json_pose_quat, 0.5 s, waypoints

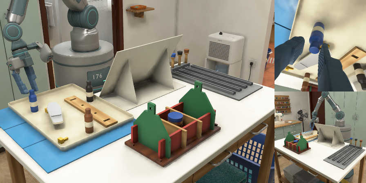R 282 -409 970, 32 10 -94, -26 97 1, 33. Base. Camera 1523 -844 1513, -71 57 -41, 63 78 -1
{"arm": {"position": [0.282, -0.409, 0.970], "rotation": [0.167, -0.126, 0.977, 0.028], "gripper": 0.033}, "base": [0.000, 0.000, 0.000]}

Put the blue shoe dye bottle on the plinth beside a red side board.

{"arm": {"position": [0.283, -0.412, 0.964], "rotation": [0.168, -0.125, 0.977, 0.027], "gripper": 0.000}}
